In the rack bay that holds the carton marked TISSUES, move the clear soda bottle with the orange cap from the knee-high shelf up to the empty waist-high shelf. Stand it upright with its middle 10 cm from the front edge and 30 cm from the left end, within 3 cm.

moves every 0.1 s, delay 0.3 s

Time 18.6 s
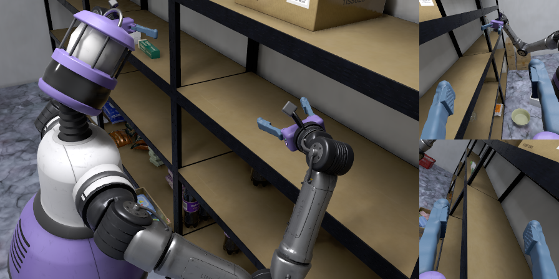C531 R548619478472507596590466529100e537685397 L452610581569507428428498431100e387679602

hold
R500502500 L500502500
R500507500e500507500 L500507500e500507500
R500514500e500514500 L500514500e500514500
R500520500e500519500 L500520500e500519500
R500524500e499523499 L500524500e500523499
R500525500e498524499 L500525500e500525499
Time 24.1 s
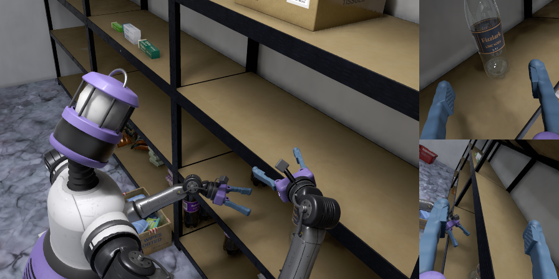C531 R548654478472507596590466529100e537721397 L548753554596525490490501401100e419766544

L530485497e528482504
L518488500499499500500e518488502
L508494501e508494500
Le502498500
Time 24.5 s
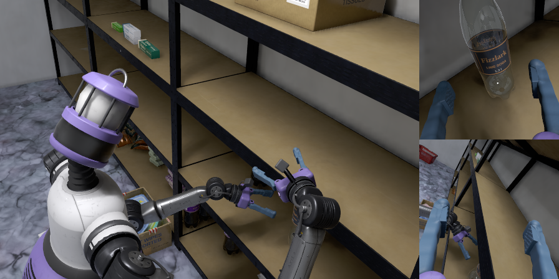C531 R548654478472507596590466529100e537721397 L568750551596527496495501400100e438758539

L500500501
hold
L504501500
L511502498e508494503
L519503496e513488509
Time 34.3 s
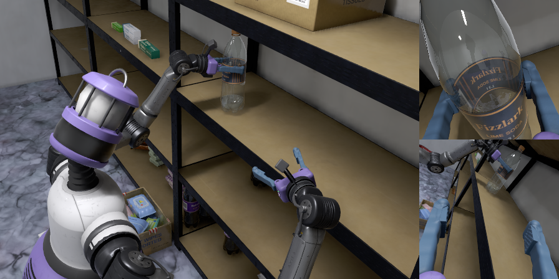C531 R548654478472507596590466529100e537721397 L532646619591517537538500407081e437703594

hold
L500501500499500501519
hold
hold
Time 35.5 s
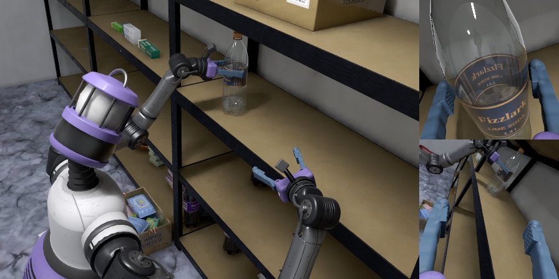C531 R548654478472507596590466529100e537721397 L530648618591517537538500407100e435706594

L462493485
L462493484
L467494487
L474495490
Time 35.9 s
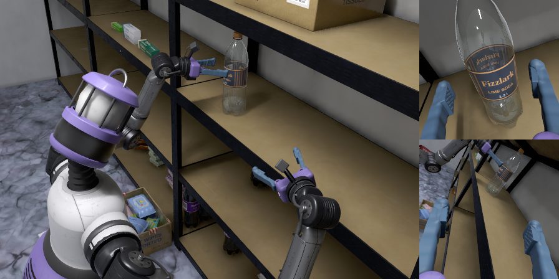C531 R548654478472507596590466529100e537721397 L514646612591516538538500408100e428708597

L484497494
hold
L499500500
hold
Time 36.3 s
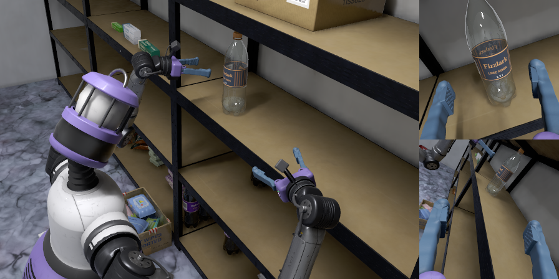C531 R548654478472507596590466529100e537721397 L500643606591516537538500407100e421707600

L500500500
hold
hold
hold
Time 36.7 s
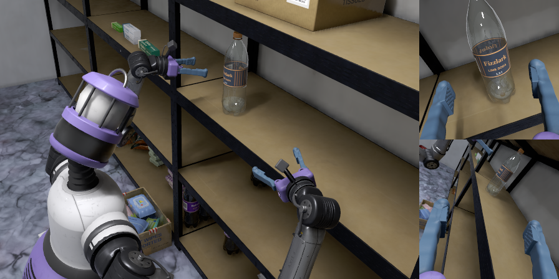C531 R548654478472507596590466529100e537721397 L498643605591517537538500407100e420707600

hold
hold
hold
hold
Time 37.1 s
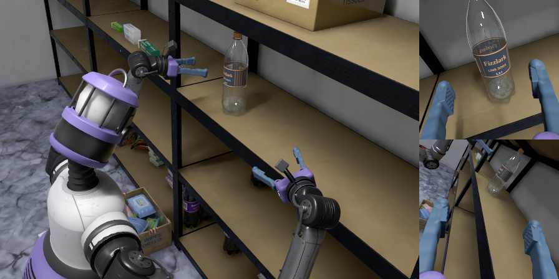C531 R548654478472507596590466529100e537721397 L498643605591517537538500407100e420707600

hold
hold
hold
hold
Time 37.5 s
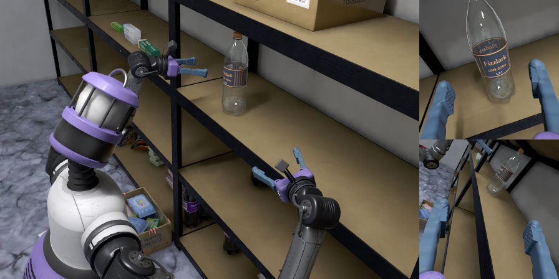C531 R548654478472507596590466529100e537721397 L498643605591517537538500407100e420707600

done
